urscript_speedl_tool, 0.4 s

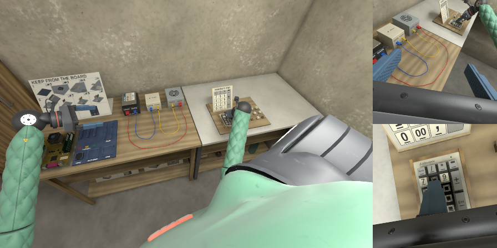R 291 780 718, -12 85 52, 97 -1 24, 0. L -398 504 465, 74 41 53, 58 1 -82, 110. Base. Camera 840, 0 77 64, 100 0 0

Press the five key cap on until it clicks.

speedl(in_tool([0.021, 0.002, -0.027, -0.01, 0.00, 0.00]), a=5) # right
rq_move(255) # right
speedl(in_tool([-0.001, -0.003, 0.003, 0.00, 0.00, 0.00]), a=5) # left
rq_move(0) # left
set_base([0.000, 0.000, 0.000])
